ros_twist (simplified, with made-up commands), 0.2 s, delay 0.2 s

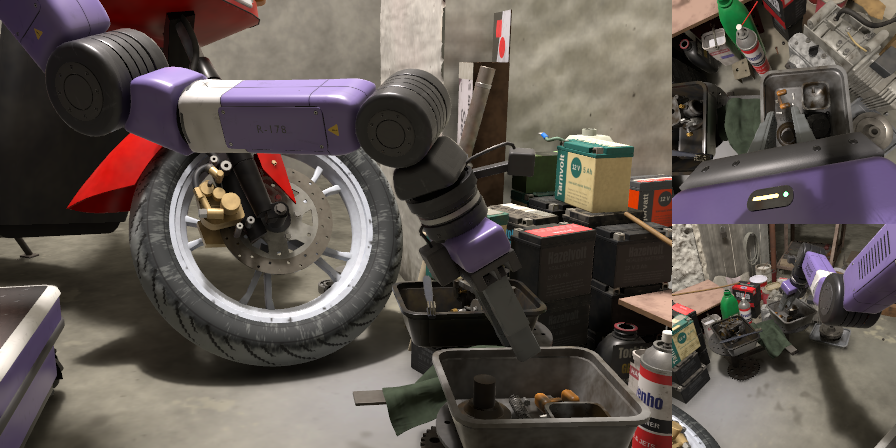R 940 -253 258, 48 2 -88, 3 -100 -1, 27. Camera 653 -882 543, 15 96 -23, 99 -16 -1

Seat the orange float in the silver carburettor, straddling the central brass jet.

twist: {linear: {x: 0.023, y: 0.002, z: -0.040}, angular: {x: 0.00, y: 0.00, z: 0.00}}
gripper: {position: 0.027}
